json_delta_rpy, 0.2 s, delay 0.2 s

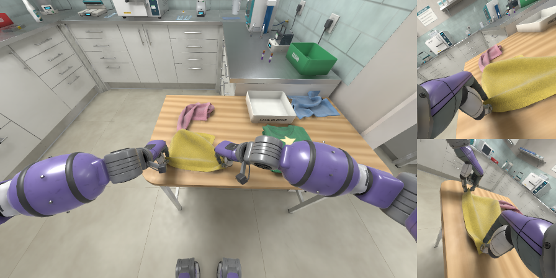R 420 -53 830, 4 4 -100, 72 69 5, 0, tips 15 39 124, 16 56 125, 7 45 63, -10 43 55. L 438 165 829, 8 -10 -99, -100 1 -9, 0, tips 16 -40 123, 16 -57 124, 7 -45 63, -10 -43 56. Base. Head 0 52. Camera 160 0 1310, 62 0 -78, 0 -100 0

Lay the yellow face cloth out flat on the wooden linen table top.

{"right": {"position": {"x": -0.1, "y": 0.1, "z": -0.5}}, "left": {"position": {"x": -0.2, "y": 0.2, "z": -0.5}, "rotation": {"roll": 0.1, "pitch": 0.3, "yaw": 0.0}}}
